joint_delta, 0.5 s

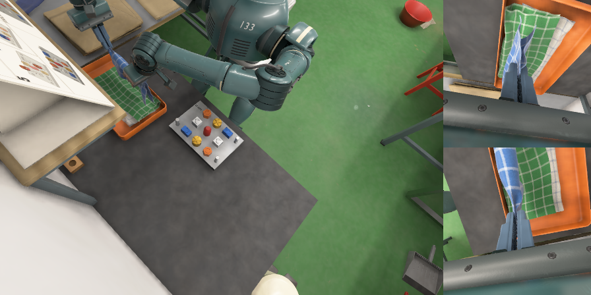R joints 97 74 -80 111 -68 91 -43, 402 -288 153, 4 35 -94, 99 -12 0, 4. L joints 115 8 -103 87 -57 64 -24, 425 -103 155, -3 -35 -94, 99 -11 1, 3. Torso joints 254. Base. Camera 691 309 800, -37 -11 -92, -62 77 16

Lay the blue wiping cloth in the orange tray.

R476498490493482476484501 L480493489490486487492501 B500500500
